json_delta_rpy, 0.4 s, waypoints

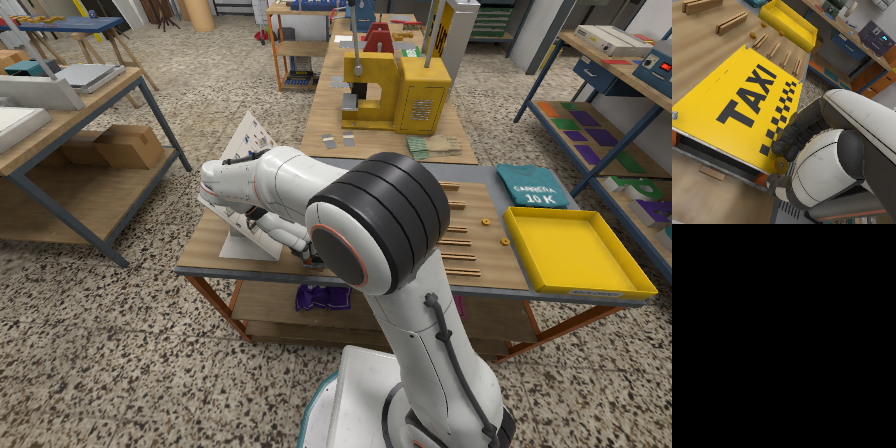R 404 341 96, 5 -3 -100, 5 -100 3, 29, tips 21 41 177, 34 91 178, 9 92 178, -14 57 93, -31 55 84. Base. Head 11 51. Camera 15 174 708, 62 12 -78, 20 -98 0

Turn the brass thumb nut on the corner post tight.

{"arm": {"position": {"x": 0.3, "y": -0.2, "z": -0.7}, "rotation": {"roll": -1.5, "pitch": 2.0, "yaw": 44.1}, "grip": 0.22, "thumb": {"thumb_x": -0.2, "thumb_y": 0.0, "thumb_z": 0.0}, "index": {"index_x": 0.0, "index_y": 0.9, "index_z": 0.0}, "middle": {"middle_x": 0.2, "middle_y": 0.6, "middle_z": 0.1}, "ring": {"ring_x": -0.1, "ring_y": 0.9, "ring_z": 0.2}, "little": {"little_x": 0.8, "little_y": 0.9, "little_z": -0.3}}, "base": {"forward": -0.1, "left": 0.3, "turn_left": 0.0}, "head": {"pan": -0.6, "tilt": 0.0}}
